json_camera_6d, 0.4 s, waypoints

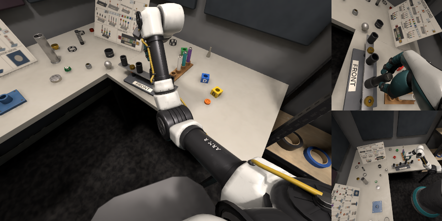R -61 -229 617, -3 57 82, -53 -70 47, 16, tips 15 29 124, 24 61 125, 7 59 125, -10 43 56, -22 42 50. Base. Head -18 48. Camera 542, 3 -58 -81
{"arm": {"position": [-0.061, -0.229, 0.617], "rotation": [-0.846, 0.425, -0.322, -0.533, -0.703, 0.471], "gripper": 0.016, "thumb": [0.015, 0.029, 0.124], "index": [0.024, 0.061, 0.125], "middle": [0.007, 0.059, 0.125], "ring": [-0.010, 0.043, 0.056], "little": [-0.022, 0.042, 0.050]}, "base": [0.000, 0.000, 0.000], "head": [-0.315, 0.839]}

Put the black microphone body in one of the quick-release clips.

{"arm": {"position": [-0.061, -0.228, 0.617], "rotation": [-0.846, 0.425, -0.323, -0.533, -0.703, 0.472], "gripper": 0.040, "thumb": [0.015, 0.020, 0.124], "index": [0.024, 0.073, 0.125], "middle": [0.006, 0.074, 0.125], "ring": [-0.010, 0.042, 0.060], "little": [-0.022, 0.041, 0.054]}, "base": [0.000, 0.000, 0.000], "head": [-0.314, 0.839]}
